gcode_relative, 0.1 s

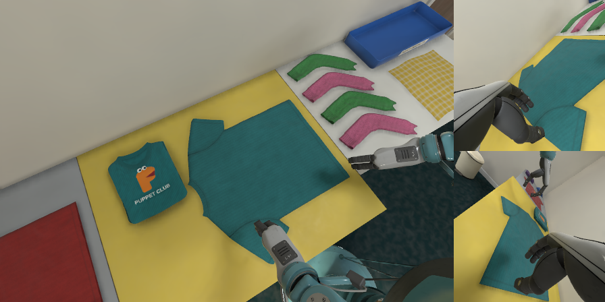R 418 -213 140, 24 -11 -97, 58 81 5, 44, tips 15 17 125, 21 76 125, 4 76 125. L 459 139 152, 0 0 -100, -97 23 0, 44, tips 15 -17 125, 21 -76 125, 4 -76 125. Base. Camera 540 216 722, 28 -26 -92, -68 -73 0

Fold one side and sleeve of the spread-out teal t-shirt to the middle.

T1 G91 G1 X1.4 Y1.8 Z-11.2 A-0.6 B-0.6 C2.3 S43.8
T2 G91 G1 X-1.9 Y-1.0 Z-12.7 A0.1 B0.0 C-0.6 S43.3
